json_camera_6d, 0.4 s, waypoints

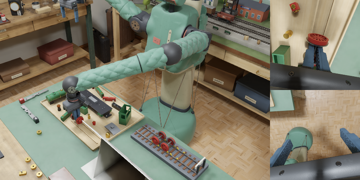R -412 -458 1811, 0 80 60, -79 -37 49, 110. L -302 143 1483, 0 80 60, -72 41 -55, 7. Base. Camera 1047, 1 -80 -60
{"right": {"position": [-0.412, -0.458, 1.811], "rotation": [-0.609, 0.473, -0.637, -0.793, -0.367, 0.486], "gripper": 0.110}, "left": {"position": [-0.302, 0.143, 1.483], "rotation": [0.691, 0.433, -0.579, -0.723, 0.412, -0.554], "gripper": 0.007}, "base": [0.000, 0.000, 0.000]}

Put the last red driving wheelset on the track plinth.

{"right": {"position": [-0.411, -0.459, 1.810], "rotation": [-0.609, 0.473, -0.636, -0.793, -0.368, 0.486], "gripper": 0.110}, "left": {"position": [-0.186, 0.126, 1.404], "rotation": [0.392, 0.553, -0.735, -0.920, 0.229, -0.319], "gripper": 0.000}, "base": [0.000, 0.000, 0.000]}
